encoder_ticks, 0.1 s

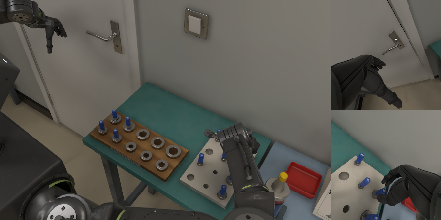R joints 109 66 -122 105 64 -49 55, 556 -328 85, -1 0 -100, 100 -6 -1, 27, tips 13 19 104, 20 59 106, 6 59 105, -8 34 55, -18 33 50. L joints 157 72 -138 121 80 -81 66, 461 349 267, -1 0 -100, -92 -40 1, 81, tips 13 10 103, 18 -89 104, 3 -90 105, -11 -90 102, -24 -88 86. Torso joints 694. Base. Camera -6 -483 846, 55 43 -72, 61 -79 0
3292,2796,663,3246,2772,1489,2677,27,13,19,104,20,59,106,6,59,105,-8,34,55,-18,33,50,3837,2871,480,3424,2961,1126,2800,81,13,10,103,18,-89,104,3,-90,105,-11,-90,102,-24,-88,86,694,0,0,2048

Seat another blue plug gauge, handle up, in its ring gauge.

3282,2798,662,3221,2770,1503,2667,27,12,19,104,20,59,106,6,59,105,-8,34,55,-17,33,50,3838,2871,480,3424,2961,1126,2799,81,13,10,103,18,-89,104,3,-90,105,-11,-90,102,-24,-88,86,694,0,0,2048
